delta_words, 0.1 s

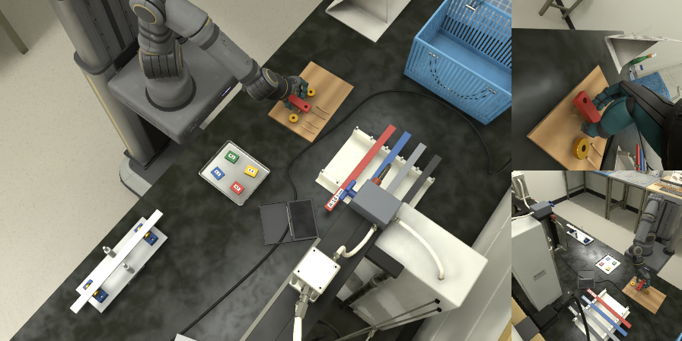R 111 1233 702, 23 96 -17, 59 0 81, 36, tips 12 15 104, 18 63 105, 4 63 105. Base. Camera 1222, 0 93 37, 100 0 0

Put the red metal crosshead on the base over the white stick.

R down 1 close 3t501503500i500498500m500498500
